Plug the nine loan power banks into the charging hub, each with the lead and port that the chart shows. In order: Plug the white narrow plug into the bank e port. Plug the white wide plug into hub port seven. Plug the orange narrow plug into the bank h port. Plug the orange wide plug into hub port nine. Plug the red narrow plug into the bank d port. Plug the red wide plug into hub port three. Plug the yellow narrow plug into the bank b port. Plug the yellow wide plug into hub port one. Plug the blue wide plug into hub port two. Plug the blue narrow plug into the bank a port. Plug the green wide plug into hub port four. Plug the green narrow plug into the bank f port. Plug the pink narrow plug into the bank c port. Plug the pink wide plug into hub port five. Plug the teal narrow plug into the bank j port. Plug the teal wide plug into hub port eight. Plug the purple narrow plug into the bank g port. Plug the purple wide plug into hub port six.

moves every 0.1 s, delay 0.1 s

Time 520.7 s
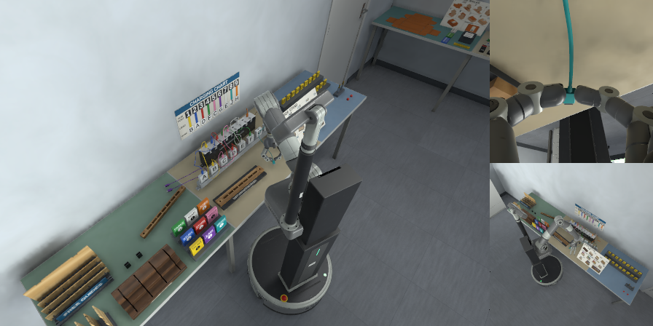C550 R549844550510595471598495517009t500482658i530613667m500513660r470610668e527704512

R498449500514489509500t500508495i500494504m500488493r500492505
R497449501514489509500t500509495i500494503m500486492r500492504
R495450501514489508500t500510494m500485491
R494451501513489508500m500484491
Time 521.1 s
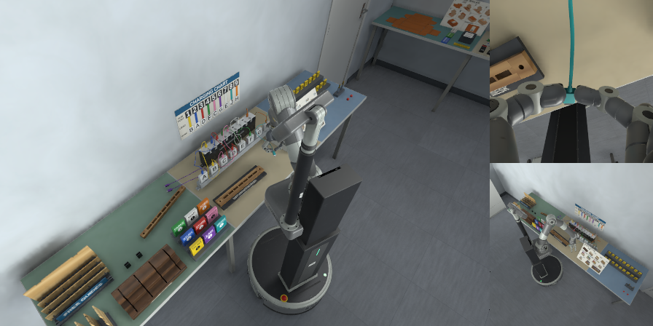C550 R547821550499600494594503533008t500482658i530605672m500513660r470600674e541681491

R495451502513489508500t500511494i500496502r500501500
R495450503514489508500m500483490
R494449506515488509500t500512493m500482490r500502499
R491448512515488509500m500481489
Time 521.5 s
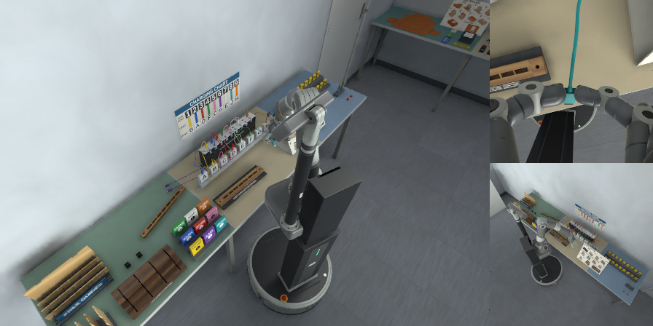C550 R544799552486598515587505550008t500482658i530601674m500513661r470600674e562669470

R489453523515488509500
R487460533516488510500t500513492i500499500m500480488r500499500
R486469539515488510500t500514491i500498501m500480487r500498501
R487476541514489509500
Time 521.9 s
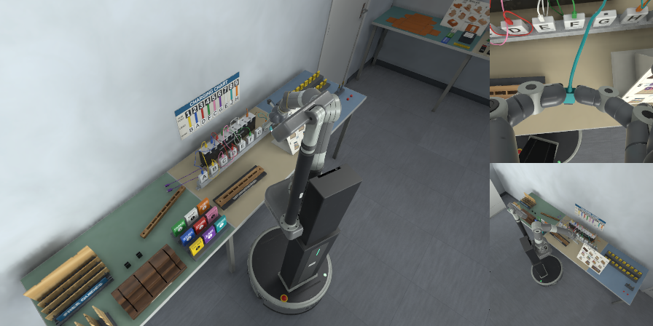C550 R539779564468589533575502566008t500482658i530599674m500513661r470599674e577666458

R487480544513490508500t500515491i500497501m500478486r500498502
R486481548513491508500
R486486552510493507500i500497501r500497501
R488495555
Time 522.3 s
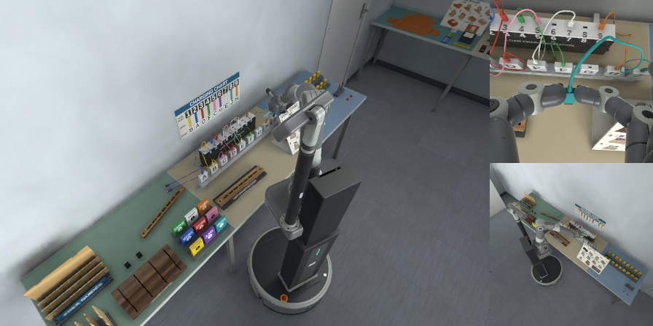C550 R533770583453578542564497577008t500482659i530596675m500513661r470597676e568667466

R489507557
R491518556e464525552
R494525554e470530552
R495527553e477532550
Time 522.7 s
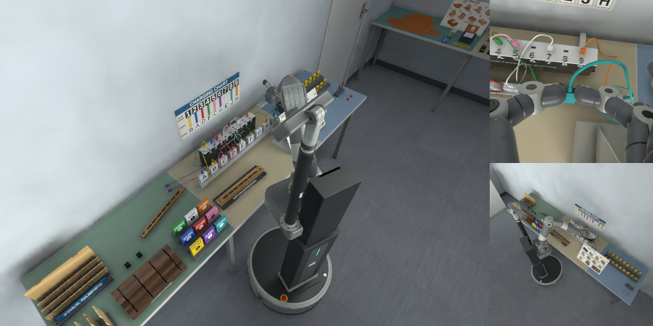C550 R529774607451576543562496578008t500482659i530595676m500513661r470595676e553676487

R492530551503501502500
R487532548505502505500
R479535541506503507500
R471536534506503507500
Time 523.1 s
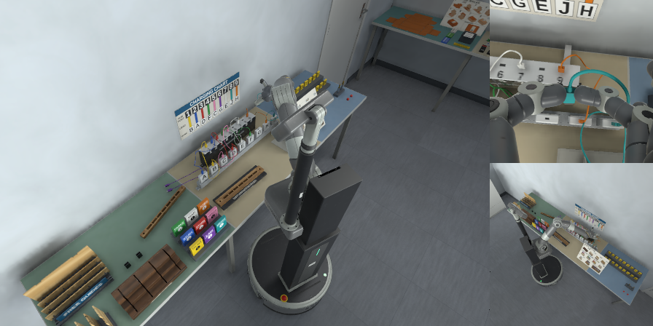C550 R524786629449573546563496577008t500482659i530595676m500513661r470595676e545690508

R463537521506503507500i500499501m500477485
R458537505506503507500e484519511
R459536490506503507500e483513503
R465533480506503507500e485508499
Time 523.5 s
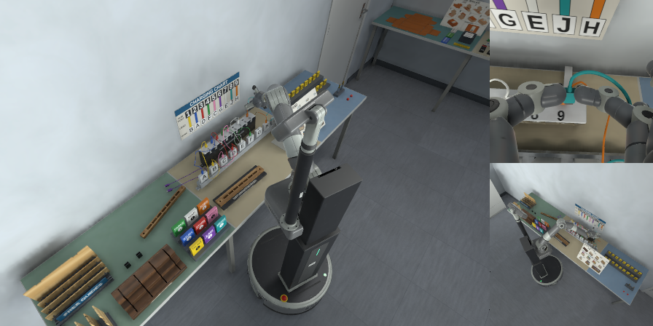C550 R507801636443563553566496575008t500482659i530595676m500513661r470595676e541701518

R475531479506503507500
R484530484505502507500
R492523491504502505500
R498511496
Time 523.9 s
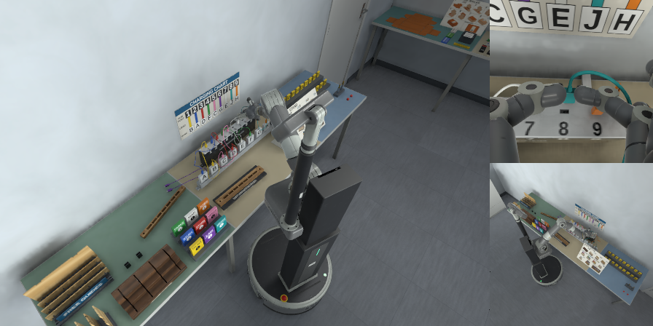C550 R498814629440553559569497573008t500482659i530594677m500513661r470595676e535705519

Rt500514492m500479487r500499501
R500501499t500515491m500477485
hold
hold
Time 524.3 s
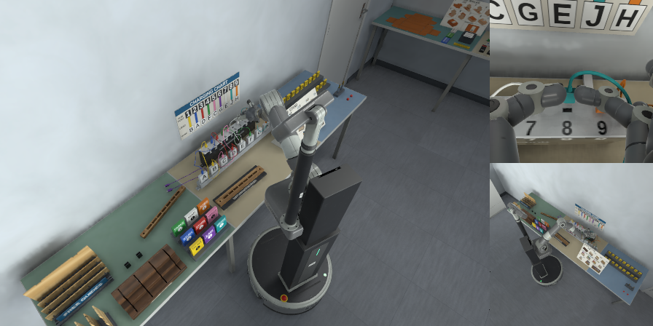C550 R497815628440552561569497572008t500482659i530594677m500513661r470594676e534707519

hold
hold
R500501500i500511494r500512494
Ri500513493r500513493
Ri500513493r500513493
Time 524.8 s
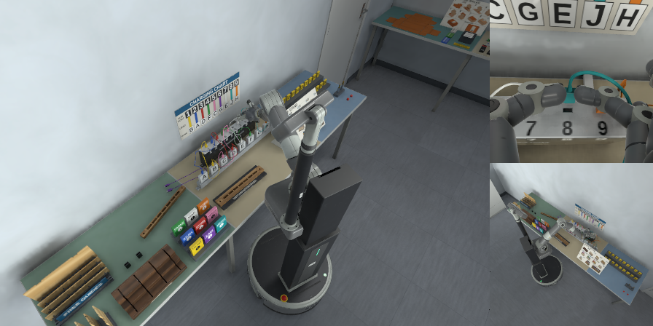C550 R497815628440552561569497572008t500482659i530596676m500513661r470596676e534707519

Ri500513492r500512492
Ri500512492r500512492
Ri500512491r500512491
Ri500512491r500511491
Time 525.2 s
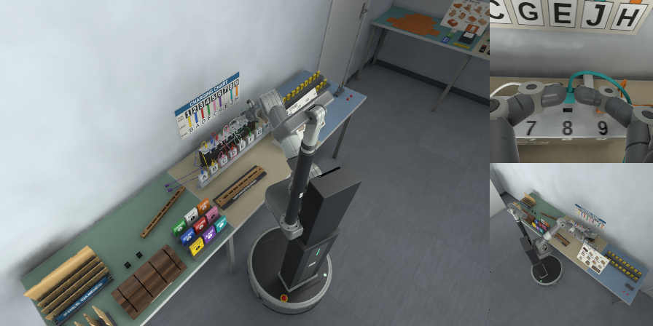C550 R497815628440552561569497572008t500482659i530613666m500513661r470612666e534707519

Ri500510492r500509493
hold
hold
R502504498500496501500
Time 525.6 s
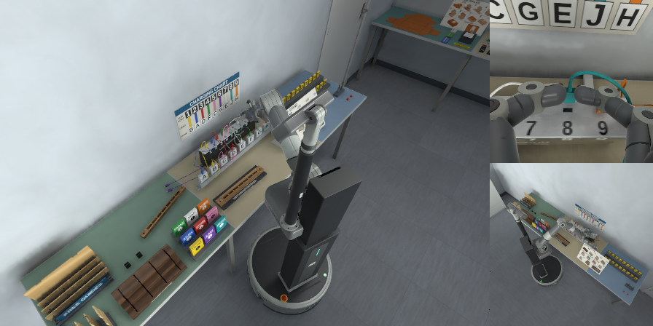C550 R497815628440552561569497572008t500482659i530626656m500513661r470625657e534707519

R504507496500493501500
R504507498500495501500
R501506499
R499505499500499500500
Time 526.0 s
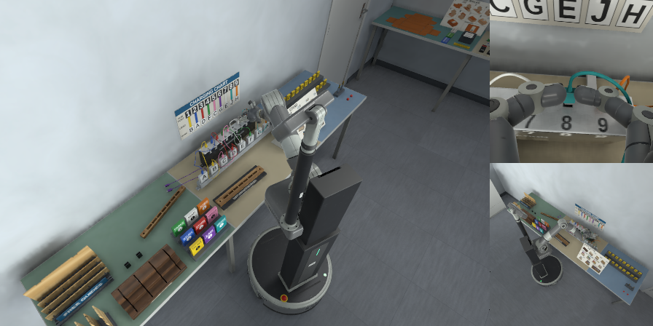C550 R499817627435551557565498576008t500482659i530626655m500513661r470625657e536708522

R499505500
R500505500
R500505500
R499505500
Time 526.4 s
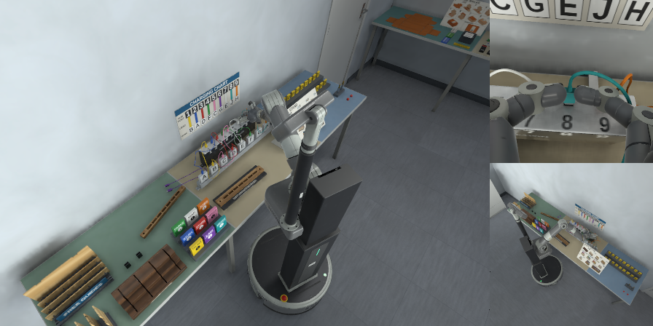C550 R498818627435551556564499576008t500482659i530626655m500513661r470625657e536709523

R499505500
hold
hold
R500503499
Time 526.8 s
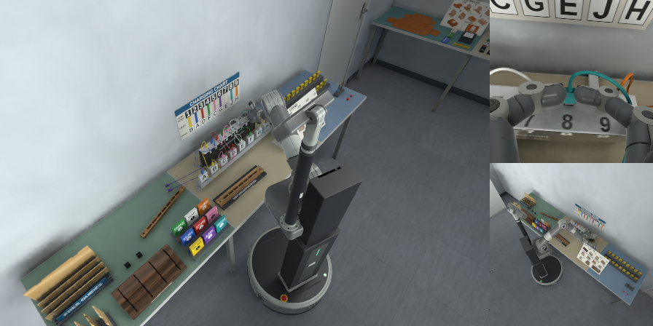C550 R498818627435551556564499576008t500482659i530626655m500513661r470625657e536710523

hold
hold
R499505500
hold
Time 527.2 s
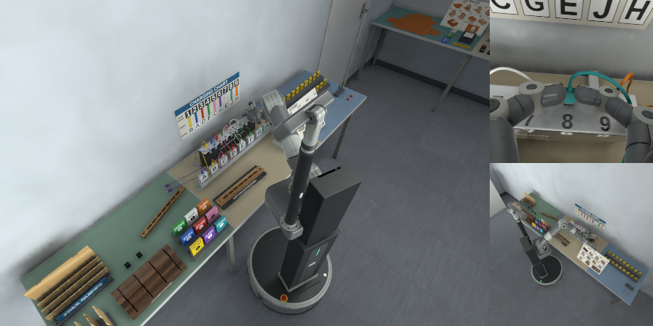C550 R498818627435551556564499576008t500482659i530626655m500513661r470625657e536710523

hold
R499504499497500495500t500505498i500498502m500495498r500499501
R499503499492501490500t500510495i500495504m500487493r500496503
R499503499491502488500t500514492i500492507m500480488r500493506
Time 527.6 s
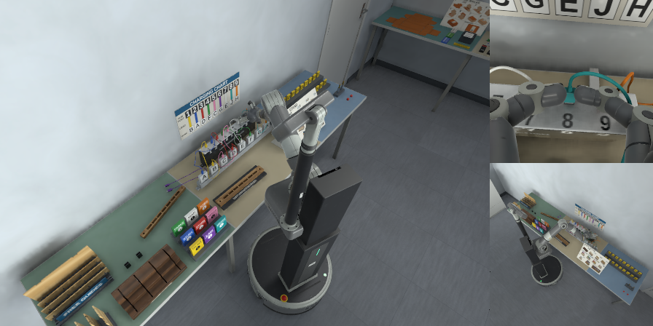C550 R498818627437556554564499576008t500482659i530626656m500513661r470625657e536709522

R499503500491502488500t500516490i500492507m500477485r500492507
R499503501491501488500i500492506r500492506
R499503501491501488500i500492506r500492506
R500503501491502489500i500492506r500492506
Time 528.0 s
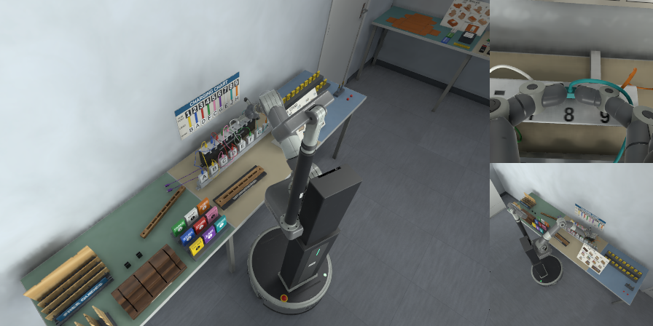C550 R498818627448573545566500575008t500483659i530615665m500514661r470615665e533707519

R500504500491502489500i500492505r500492505
R500506500i500492505r500492505
R500509500498501497500
R501511500i500494503r500494503
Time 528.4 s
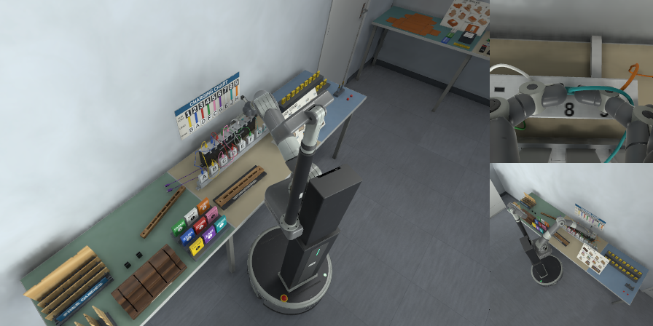C550 R499819627458582538568500574008t500483659i530606671m500514661r470606671e528709517

R500512500i500494503r500495503
R499513500
R499514500i500494503r500495502
R499515501r500497501
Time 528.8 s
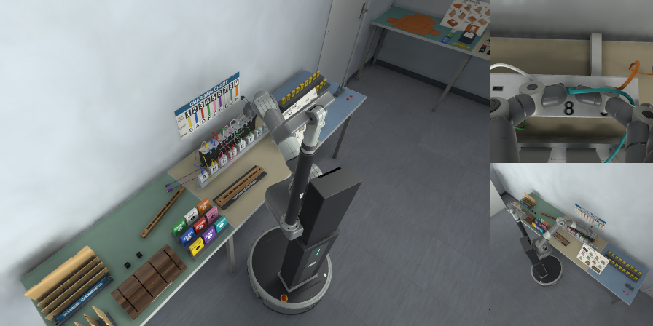C550 R499820627458582538568500573008t500483659i530600674m500514661r470602673e527710517

R499517501
R498516500500500499500i500497501r500494503
R498516500
hold
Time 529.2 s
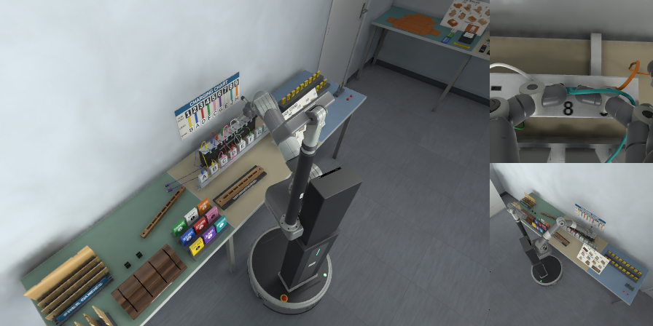C550 R499820627458582538568500574008t500483659i530595676m500514661r470602673e527710518

hold
hold
hold
R497516499
R497516498
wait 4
R497511499500503499500
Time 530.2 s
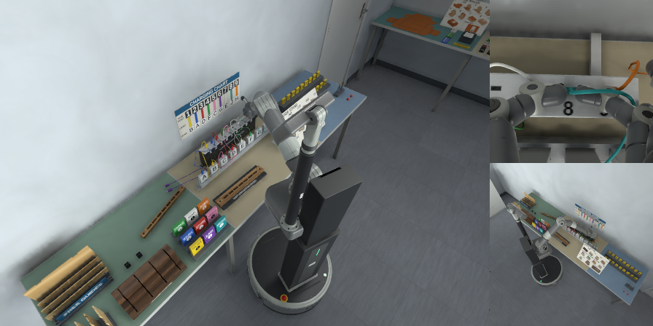C550 R499820627459582539568500573008t500483659i530594676m500514661r470602673e527710518

R497508498500506499500
R497509498500508500500
R497510498500508500500
R497512498500503500500
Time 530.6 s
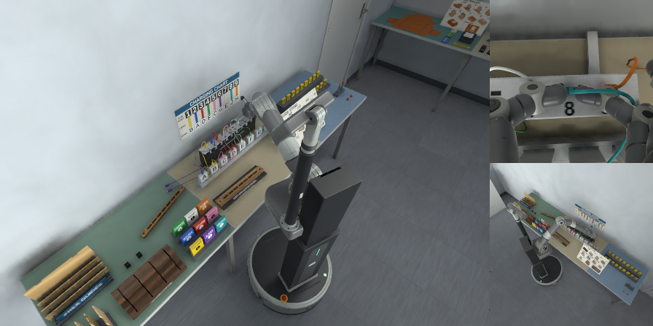C550 R499820627462583541573500568008t500483659i530594676m500514662r470601673e525710516

R498513498500497500500
R498514499500493500500
R498515499500491500500
R497515499500496500500
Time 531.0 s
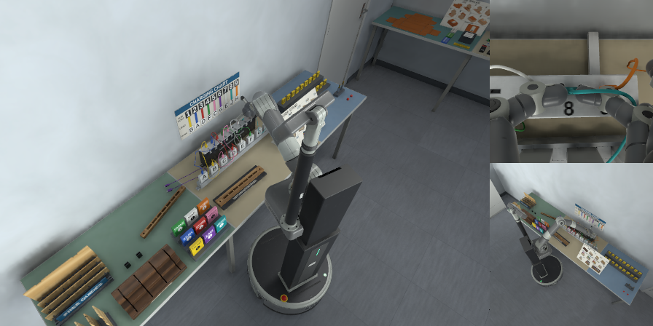C550 R499820627460583540570499572008t500483659i530594676m500514662r470601673e526710516

R497515498500502500500
R497515498500503500500
hold
hold
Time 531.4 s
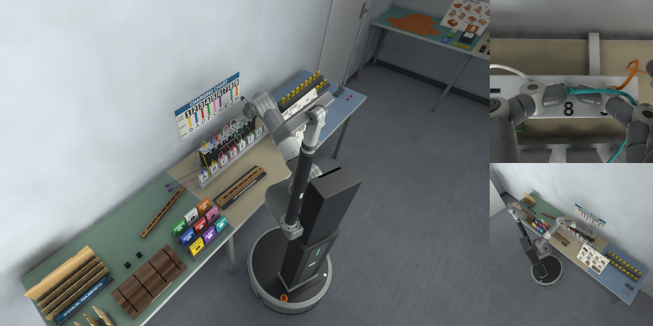C550 R499820627460582540570499571008t500484659i530594676m500515662r470601673e526710517

hold
hold
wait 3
R497510498
R497506498
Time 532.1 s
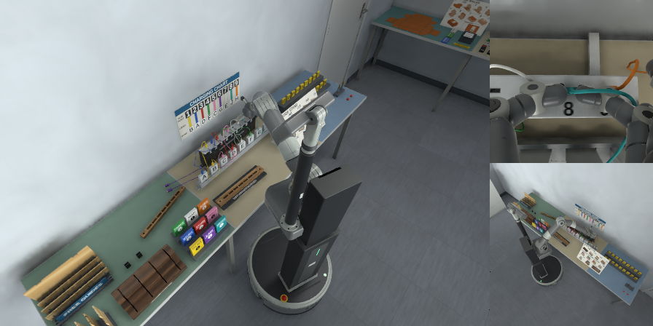C550 R499820627460582540570499572008t500484659i530594676m500514662r470601673e526710517

R496505498
hold
R496507498
R496509498
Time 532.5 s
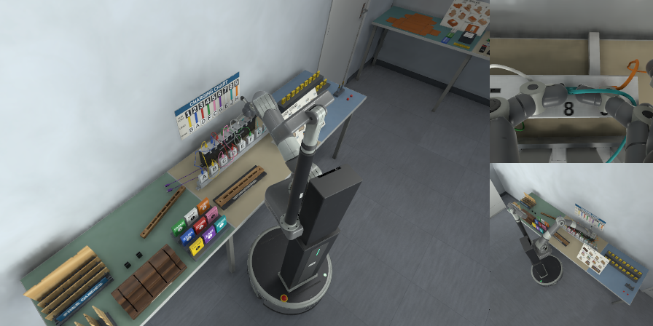C550 R499820627460583540570499572008t500483659i530594676m500514662r470601673e526710516

R497511498
R497514498
R497515498
R497516498
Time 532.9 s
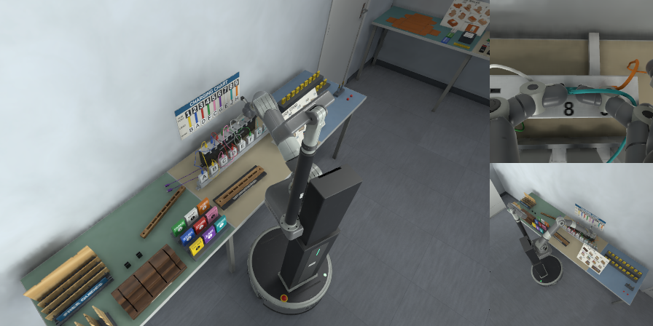C550 R499820627460582540570499572008t500484659i530594676m500514662r470601673e526710517

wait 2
R496516498
R497514498
R497511499
R497508499
R497506499
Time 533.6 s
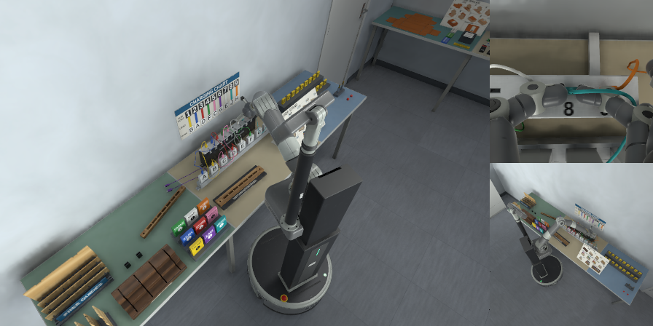C550 R499820627460583540570499572008t500484659i530594676m500514662r470601673e526710517

R497504499
hold
hold
Ri500513493m500476484r500513492
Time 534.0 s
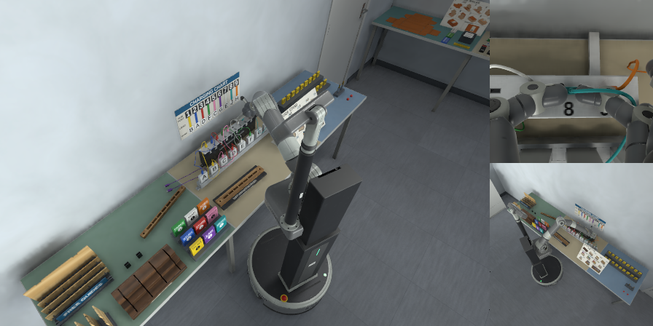C550 R499820627461583540570499572008t500483659i530594676m500514662r470601673e526710516

hold
Ri500513493
R498504499500500500500i500512492r500512491
Ri500512492r500512491
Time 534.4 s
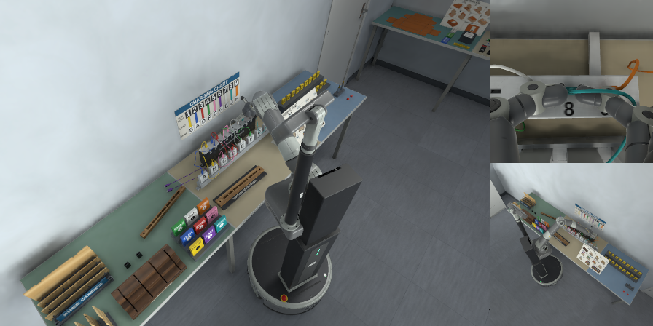C550 R499820627460583540570500571008t500483659i530606670m500514662r470613666e526710517

Ri500512491r500511491
Ri500510493
Ri500508494
hold
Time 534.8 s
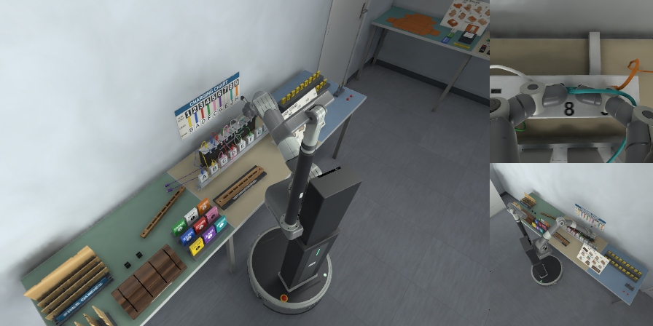C550 R499820627460583539570500571008t500483659i530620661m500514662r470625657e527710517

hold
R497506499
R497508499
R497511499
R498513499
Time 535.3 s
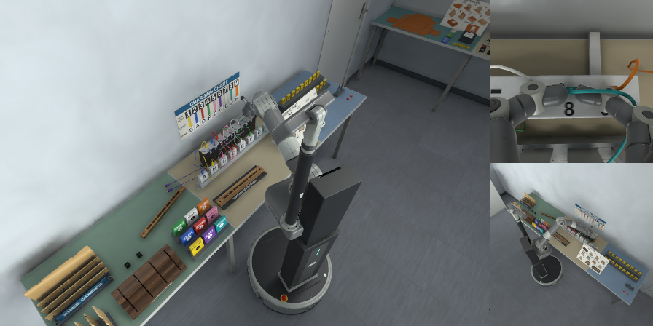C550 R499820627460583540570500571008t500483659i530625657m500514662r470625656e527710517

R498515498e495507501
R497515498
R497515498i500502498
Rm500479487
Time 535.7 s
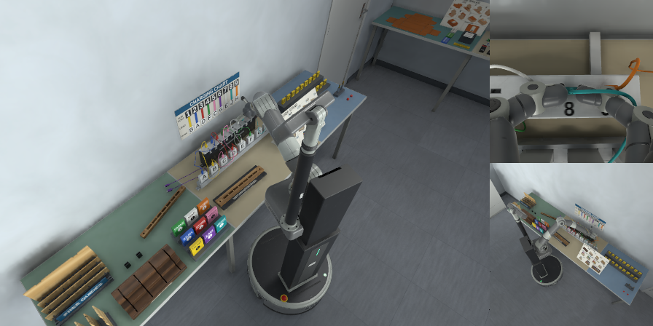C550 R499821627459582539570501571008t500484659i530625657m500515662r470625656e526711517

Ri500502498
Ri500502498
R497514499t500511493
R497508499t500511494
R497503499
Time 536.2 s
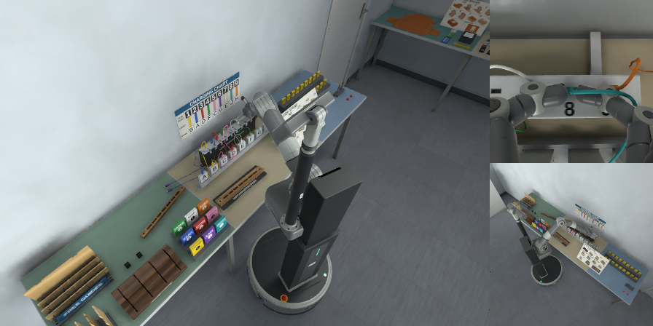C550 R499821627459582539570501571008t500484658i530626656m500515661r470625656e526711517

R497501499
R497500499
hold
hold
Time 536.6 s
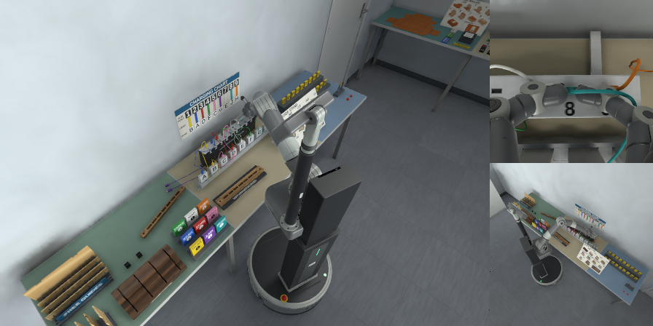C550 R499820627460583539570501571008t500484659i530626656m500514662r470625656e526710516

R498501499
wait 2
R498503499
R498505499
R498508499
R498511498
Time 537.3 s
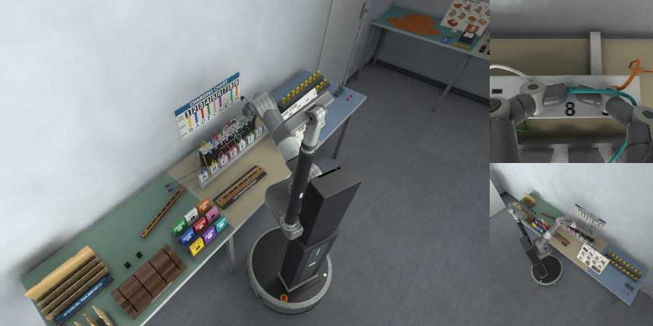C550 R499820627460583539570501571008t500484659i530626656m500514662r470625656e526710516

R497513498
R497515498
R497515498
hold
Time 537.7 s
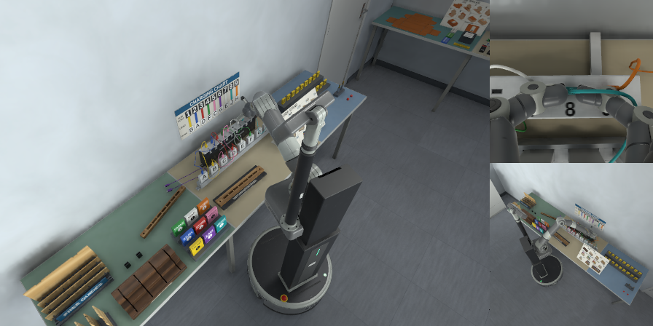C550 R499820627459582540570501571008t500484659i530626656m500515661r470625656e526710517

hold
R497509498
R497503499
R497501499
R497500498
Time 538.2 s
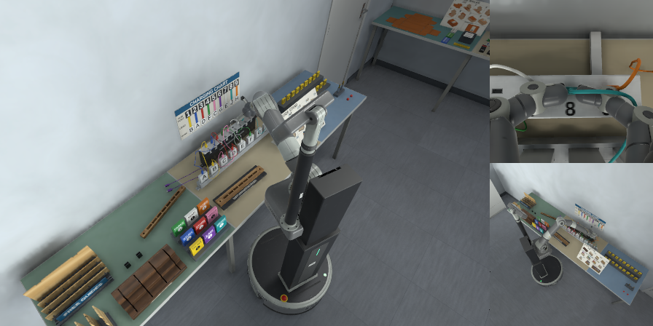C550 R499820627460583539570501571008t500484659i530626656m500514662r470625656e526710517

hold
hold
hold
R498501499t500495498i500499500m500504498r500499501
R498502499t500494498m500505497
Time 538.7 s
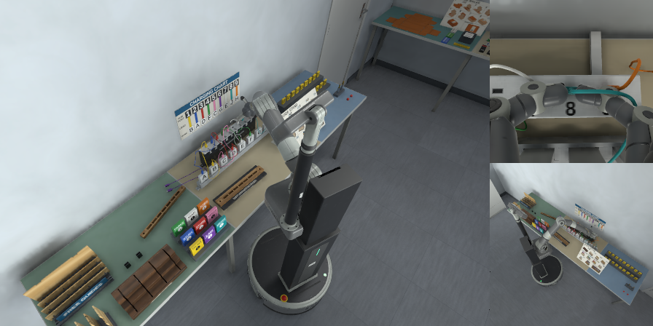C550 R499820627460583539570500571008t500484659i530626656m500515662r470625656e526710516

Rt500493498i500500499m500506497
Ri500504496m500504499
R498501499t500494501i500505496m500501501
R498499499
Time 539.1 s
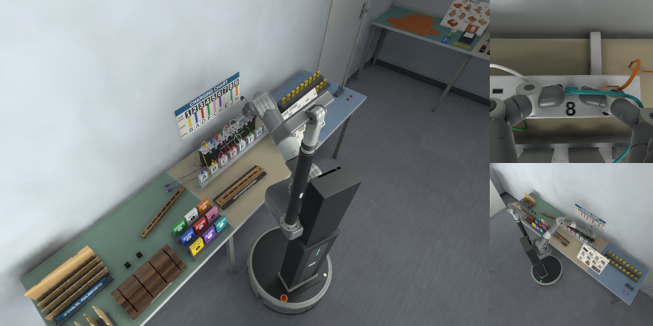C550 R499820627460583539570500571016t500480656i530620661m500519659r470625657e526710516

Rt500496502
Ri500501499m500499501
Rt500497502
Rt500498502
